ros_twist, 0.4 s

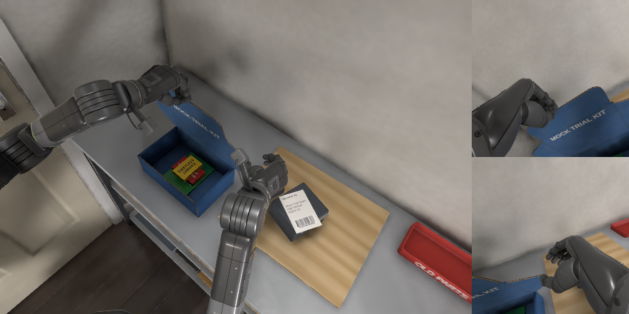R 690 -99 234, 40 68 -61, 86 -50 0, 32, tips 15 23 124, 21 70 126, 4 70 126, -13 71 122, -27 73 109. L 666 119 322, 52 0 -85, -85 0 -52, 0, tips 13 -42 123, 22 -49 125, 3 -51 125, -12 -48 122, -28 -50 110. Base. Camera 311 -314 856, 46 35 -81, 65 -76 4

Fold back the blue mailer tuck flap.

right_twist: {linear: {x: 0.004, y: 0.001, z: -0.003}, angular: {x: 0.00, y: 0.00, z: 0.00}}
right_gripper: {position: 0.032}
right_thumb: {thumb_x: 0.000, thumb_y: 0.000, thumb_z: 0.000}
right_index: {index_x: 0.000, index_y: 0.000, index_z: 0.000}
right_middle: {middle_x: 0.000, middle_y: 0.000, middle_z: 0.000}
right_ring: {ring_x: 0.000, ring_y: 0.000, ring_z: 0.000}
right_little: {little_x: 0.000, little_y: 0.000, little_z: 0.000}
left_twist: {linear: {x: -0.047, y: 0.002, z: -0.103}, angular: {x: 0.00, y: 0.00, z: 0.00}}
left_gripper: {position: 0.000}
left_thumb: {thumb_x: 0.008, thumb_y: -0.053, thumb_z: -0.025}
left_index: {index_x: -0.005, index_y: 0.029, index_z: -0.015}
left_middle: {middle_x: 0.002, middle_y: 0.015, middle_z: -0.009}
left_ring: {ring_x: 0.000, ring_y: 0.000, ring_z: 0.000}
left_little: {little_x: 0.000, little_y: 0.000, little_z: 0.000}
cmd_vel: {linear: {x: 0.000, y: 0.000}, angular: {z: 0.000}}
